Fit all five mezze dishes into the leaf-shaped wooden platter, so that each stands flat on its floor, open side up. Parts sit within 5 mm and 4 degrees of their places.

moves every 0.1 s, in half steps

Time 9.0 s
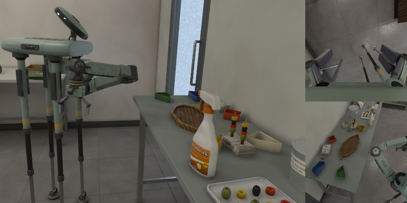C516 R406606552495599491400496505120e470563622

R500500500500500500460
R500490500500500500460
R500472500500500500460
R504460505500498500460
R509456512498496499460
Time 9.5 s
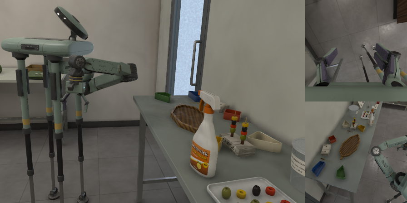C516 R406600552495599491400496504095e469560622

R524460530496488500460
R539464552496478500460
R553470572494470499460
R563478584492466498460e528504613
R568484587492466498464
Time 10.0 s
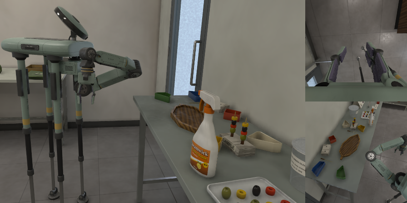C516 R419592569499599483402496481050e474558642

R572486592492464498500
R571488593493464496500
R569492590493464496500
R572494592493464496500e490532619
R572494592494466494500e472520629
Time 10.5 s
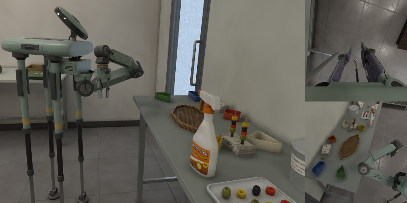C516 R436589591508597477411496454027e475564676

R574494593494464494500e453510639
R569496592494466494500e434504635
R571498593495466493500e428510627
R571498593495466493500e414508622
R572498592495464493500e412510606
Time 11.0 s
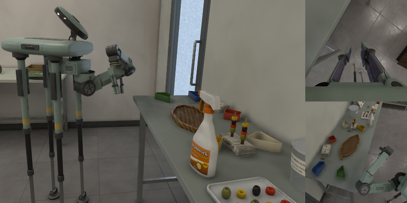C516 R457588618522594475433497426027e458567712

R570498591496466491500e406506592
R573500594498466492500e405508582
R571500593498466492500
R569502592496468491500e432528551
R571502593497468489500e419512548
